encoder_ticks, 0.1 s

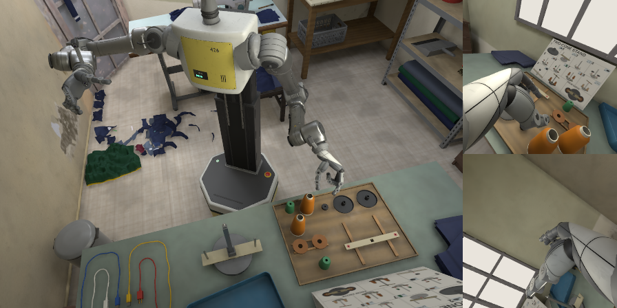R joints 26 79 -3 126 -104 22 -66, 532 -183 607, 23 97 8, 97 -22 -5, 104, tips 9 -10 133, 25 112 135, 7 113 135, -11 113 131. L joints -32 12 17 131 -11 -49 103, 359 554 159, 81 -3 -59, -4 -100 0, 26, tips 14 -21 134, 16 -81 135, 7 -47 80, -11 -44 71. Torso joints 824. Base. Camera 965 495 1104, -54 -29 -79, -37 92 -9
2348,2948,2010,3476,865,2300,1292,104,9,-10,133,25,112,135,7,113,135,-11,113,131,1685,2186,2244,3540,1926,1487,3216,26,14,-21,134,16,-81,135,7,-47,80,-11,-44,71,824,0,0,2048

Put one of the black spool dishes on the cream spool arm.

2350,2948,2010,3476,864,2302,1294,104,9,-10,133,25,112,135,7,113,135,-11,113,131,1658,2204,2266,3535,1898,1418,3270,27,14,-22,134,16,-80,136,7,-47,80,-11,-43,72,824,0,0,2048
